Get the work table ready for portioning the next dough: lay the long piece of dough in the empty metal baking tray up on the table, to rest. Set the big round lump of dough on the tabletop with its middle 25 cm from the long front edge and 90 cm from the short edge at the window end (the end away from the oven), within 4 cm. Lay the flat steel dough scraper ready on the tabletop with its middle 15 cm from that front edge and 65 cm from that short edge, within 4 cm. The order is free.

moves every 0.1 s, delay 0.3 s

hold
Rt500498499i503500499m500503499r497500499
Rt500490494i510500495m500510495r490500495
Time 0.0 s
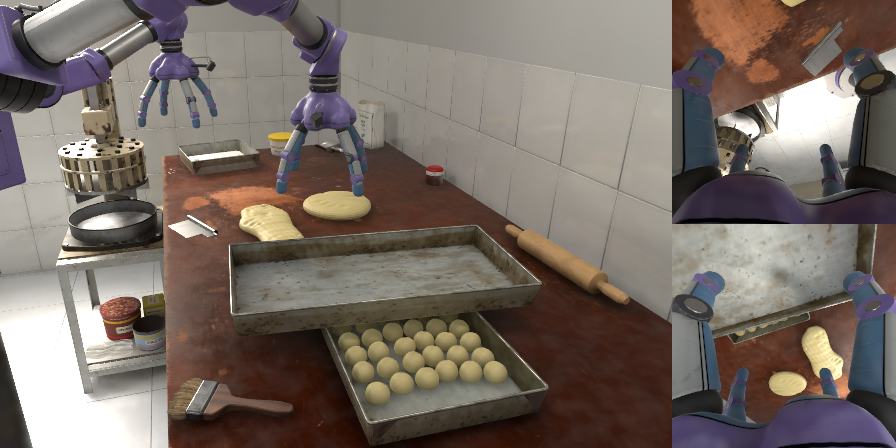C523 R491590524500600500437500578195t500390679i609500679m500609679r391500679 L383582640500600500563500423195t500610679i610500679m500390679r390500679

Rt500481488i520500489m500520489r480500489
Rt500476483i524500485m500524485r476500485
Rt500483486i519500487m500519487r481500487
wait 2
Rt500500499
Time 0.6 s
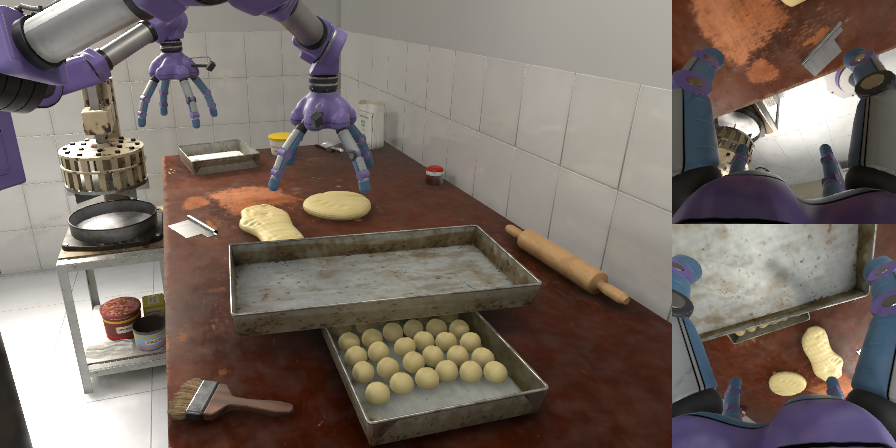C523 R491590524500600500437500578195t500367664i631500667m500631667r369500667 L383582640500600500563500423195t500610679i610500679m500390679r390500679

hold
R498494497499501500500 L496501503500499500500
R495485492497503500500 L490502509500498501500
R491473486495505500500 L484502514500497501500
R488463480493506500500 L480502518501496501500
R488456475493507499500 L476503520501496501500
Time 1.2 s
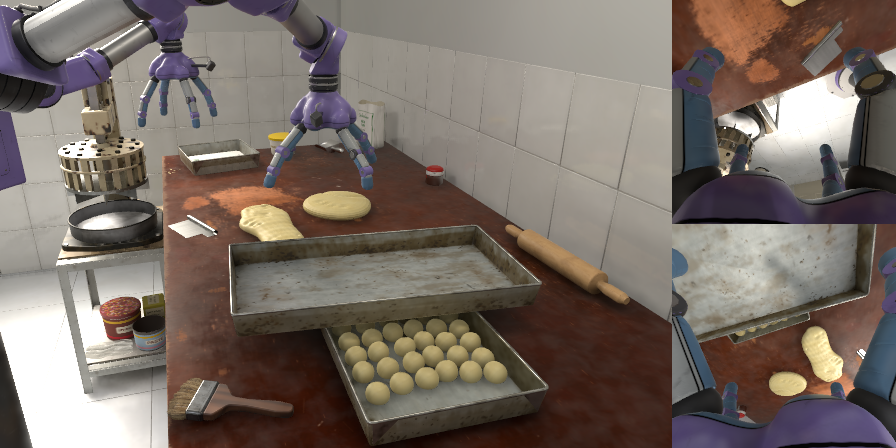C523 R491590524500600500438500578195t500363658i638500662m500638662r362500662 L383582641500600500564500423195t500610679i610500679m500390679r390500679

R490454473493507498500 L473503521501495502500
R494458476495506496500 L472503522501495502500
R498465481498505494500 L471503522501495502500
R500483496504503495500 L469503522501495502500
R501510517511501499500 L468502521501495502500
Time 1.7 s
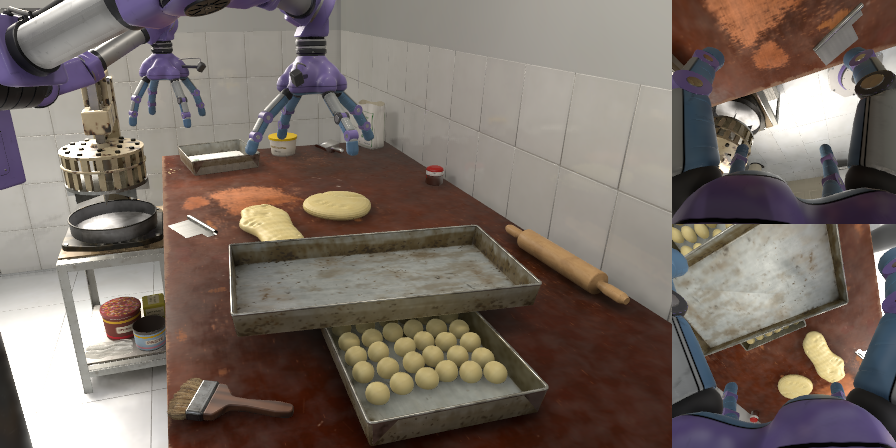C523 R486570513502599490447509584195t500363658i638500662m500638662r362500662 L372583650498600501569502428195t500610679i610500679m500390679r390500679

R500530532515500503500 L468502522501494502500
R498537538516499505500 L469502521501494502500
R497536539516498505500 L470501518501495502500
R496536540516499505500 L471501516501496501500
R496535542517500505500 L475501514501496501500
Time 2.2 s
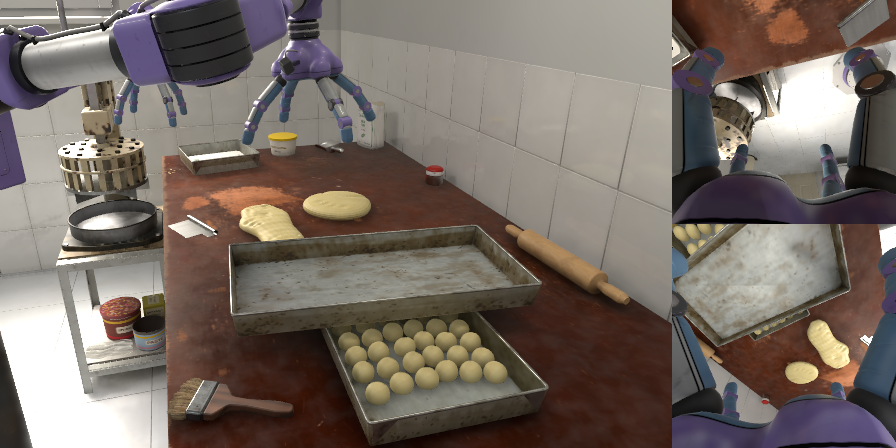C523 R486567517506600502451501587195t500363658i638500662m500638662r362500662 L355585661494600502575506435195t500610679i610500679m500390679r390500679

R496534544518501505500 L479501512501497501500
R495529545518503505500 L485500508501498501500
R494523544516506505500 L493500504500499501500
R493514540513509506500
R492502534507511506500 L500500500
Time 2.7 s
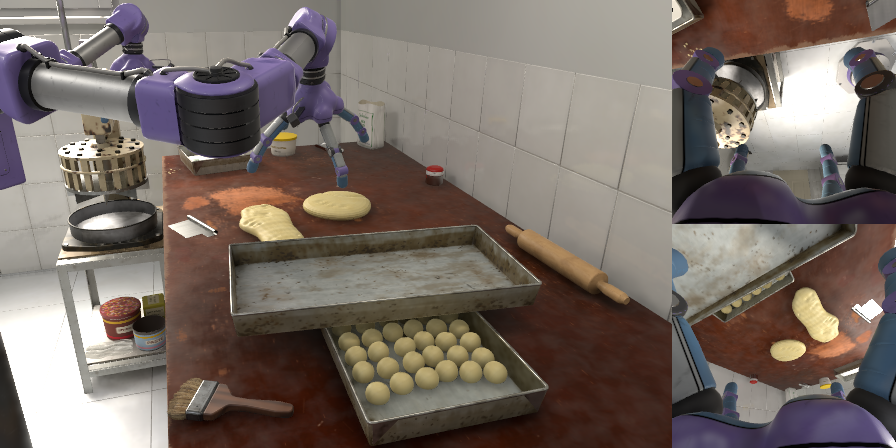C523 R483585538496595530452472583195t500363658i638500662m500638662r362500662 L341585670492600503580508441195t500610679i610500679m500390679r390500679

R490494529502512505500
R490492528499513504500
R492495529497513502500
R492500533497513501500
R489507538497512501500
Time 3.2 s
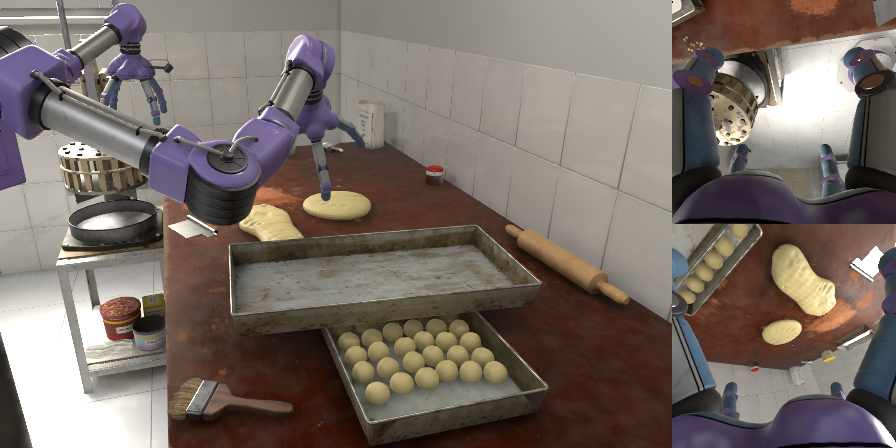C523 R479589557493588547468454583195t500363658i638500662m500638662r362500662 L339585670491600503581509441195t500610679i610500679m500390679r390500679

R487514540497512501500
R485522542497511501500
R483528543496511502500
R482532542494512503500
R482535539492513503500 L500500500
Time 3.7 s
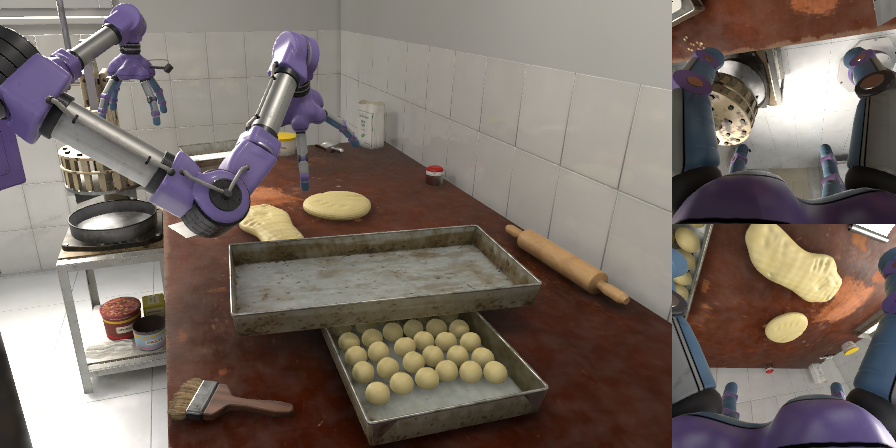C523 R475591575499590543490457590195t500363658i638500662m500638662r362500662 L339585670491600503581509441195t500610679i610500679m500390679r390500679

R484536534490513502500
R486536529489514502500
R486534524488514503500
R484533521487513503500
R478532519486511502500
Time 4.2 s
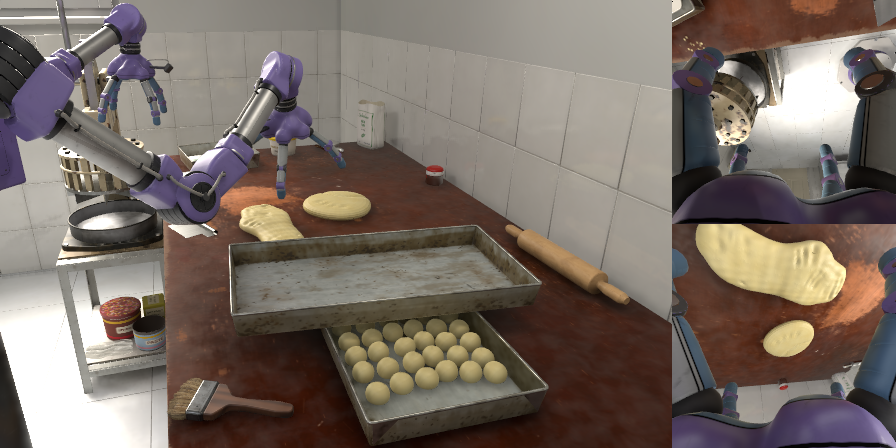C523 R466607595502595532512468594195t500363658i638500662m500638662r362500662 L339585670491600503581509441195t500610679i610500679m500390679r390500679

R473532517486510502500
R474527513488508501500
R479519509491505501500
R488509504
hold
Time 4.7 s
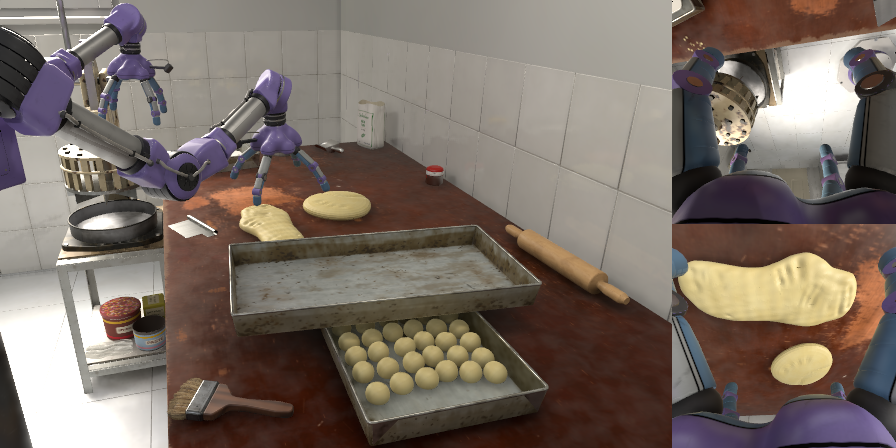C523 R456625605501600508534492594195t500363658i638500662m500638662r362500662 L339585670491600503581509441195t500610679i610500679m500390679r390500679

hold
hold
R500502500t500501502i499500501m500499501r501500501
R500511500t500512511i487500508m500487508r513500508
R500521500
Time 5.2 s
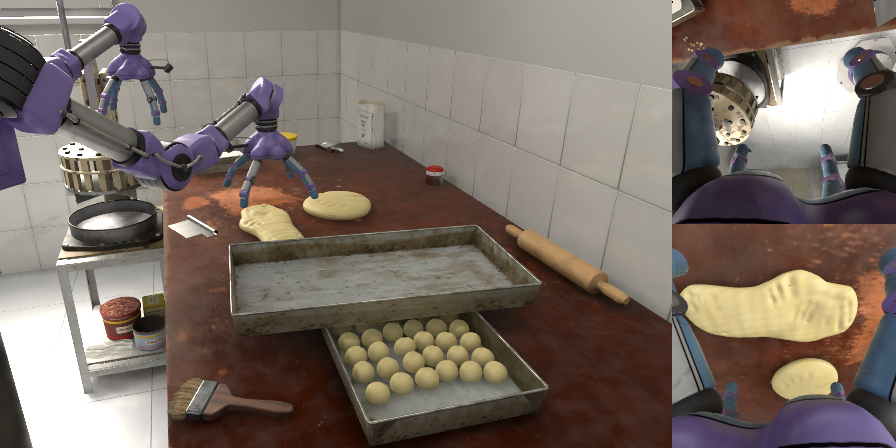C523 R451630607500600500538500593195t500363658i638500662m500638662r362500662 L340585670491600503581509441195t500610679i610500679m500390679r390500679

R500531499t500511508i489500506m500489506r511500506
R500535499t500509507i491500506m500491506r509500506
R499533499t500503501i488500506m500488506r512500506
R499528499t500501500i495500503m500495503r505500503
R499522500t500504501i491500504m500491504r509500504
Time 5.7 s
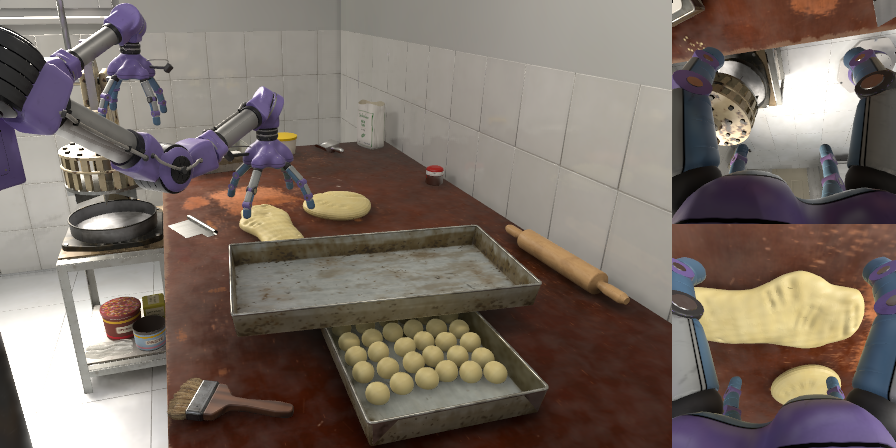C523 R451637607500600500538500593195t500375669i625500669m500625669r375500669 L339585670491600503581509441195t500610679i610500679m500390679r390500679

R500517500t500515506i477500507m500477507r523500507
R500509500t500500501i498500501m500498501r502500501
R500504500t500496499i510500496m500510496r490500496
Ri516500494m500516494
Ri508500497m500508497
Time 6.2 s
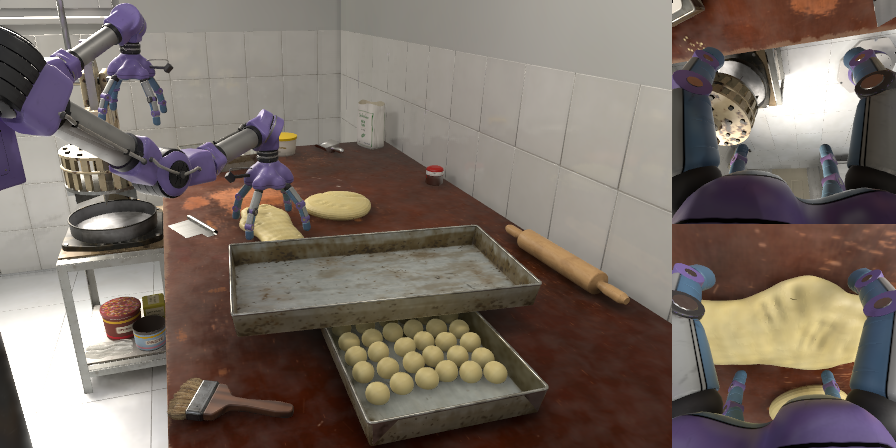C523 R450651607500600500538500593195t500385674i609500677m500609677r391500677 L339585670491600503581509441195t500610679i610500679m500390679r390500679

R500499500i502500499m500502499
hold
hold
Rt500513506i488500506m500488506r511500506
Rt500512506
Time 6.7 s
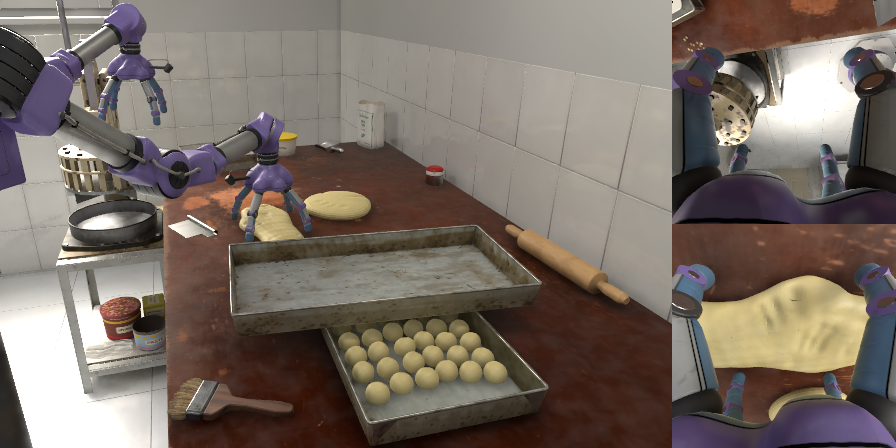C523 R450652607500600500538500593195t500381673i619500673m500619673r382500674 L339585670491600503581509441195t500610679i610500679m500390679r390500679

Rt500509504i489500504m500490504r510500504
Rt500504501i489500501m500489501r511500501
Rt500503500i487500500m500488500r512500500
Rt500503500i487500500m500488500r511500500
Rt500507500i487500501m500487501r511500500
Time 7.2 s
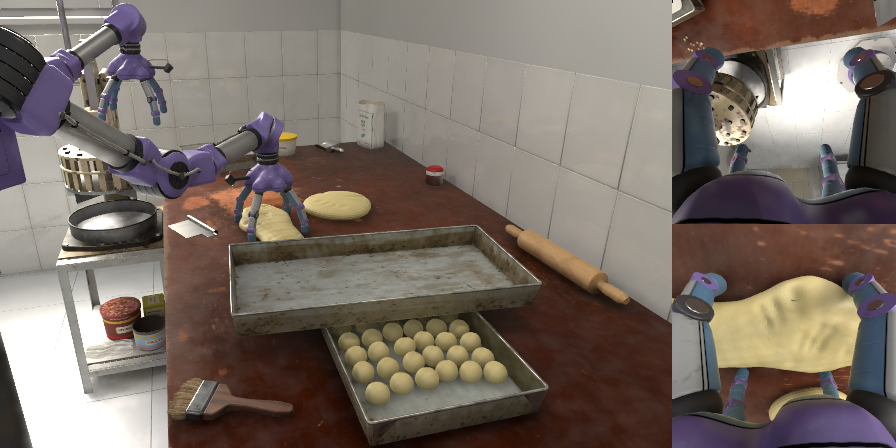C523 R450652607500600500538500593194t500393679i607500679m500607679r393500679 L339585670491600503581509441195t500610679i610500679m500390679r390500679

Rt500510500i498500501m500486501r512500500
Rt500510500m500499501r512500500
Rt500508500r512500500
Rt500508500r512500500
Rt500508500i498500501r512500500
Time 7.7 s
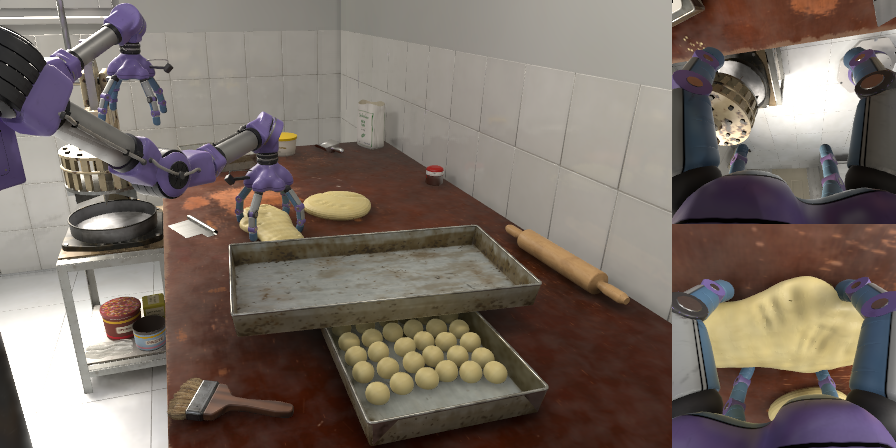C523 R450652607500600500538500593170t500405679i599500678m499594678r412500679 L339585670491600503581509441195t500610679i610500679m500390679r390500679

Rt500508500m501499500r512500500
R500500500t500507500r499500500
Rt500506500i498500500
Rt500506500
Rt500499501i491500502m500491502r509499500
Rt500511501i472500504m500472503r527499499
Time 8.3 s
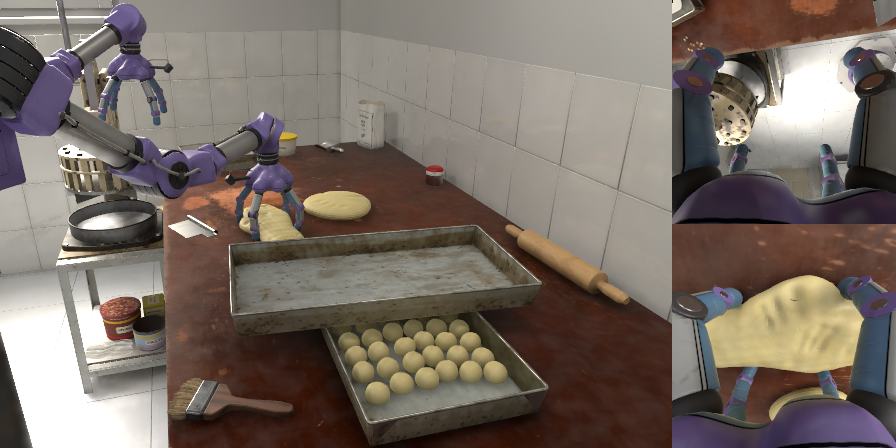C523 R451652607500600500538500593165t500415679i601500678m500600678r419501679 L339585670491600503581509441195t500610679i610500679m500390679r390500679

Rt500525499i454500502m500454501r543499494
Rt500530498i451500499m500451498r545500491
Rt500527496i456500495m500458494r539500490
Rt500525495i461500493m501463492r534499490
R501495499t500527493i461500490m501464490r533499488
R501486500t500533491i455500486m502463487r537499486
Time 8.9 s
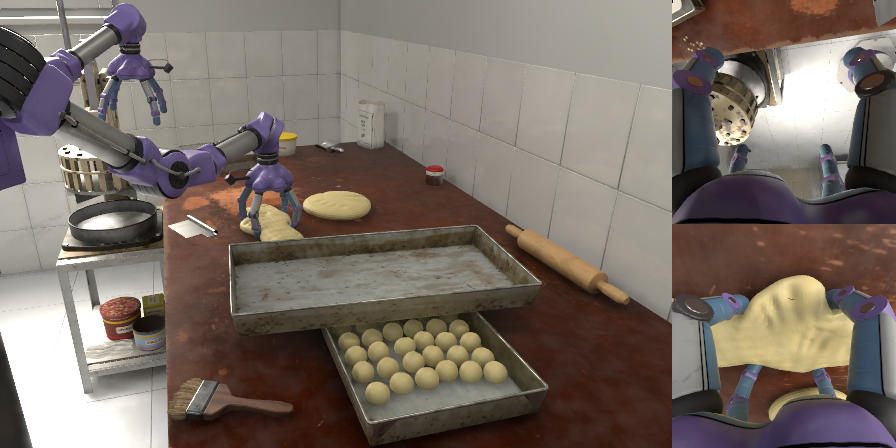C523 R450652607500600501538500593127t500428679i579500681m499575681r440501678 L339585670491600503581509441195t500610679i610500679m500390679r390500679

R499477501501500499500t500531491i462501486m502469488r533498487
R498471500502500499500t500527493i470502490m503475491r527497491
R498464498504500499500t500518496i483502496m503486497r516497497
R498453496507500498500t500509500i495502501m503497502r506496502
R498446495509500498500t500503502i503502503m503504504r500496504
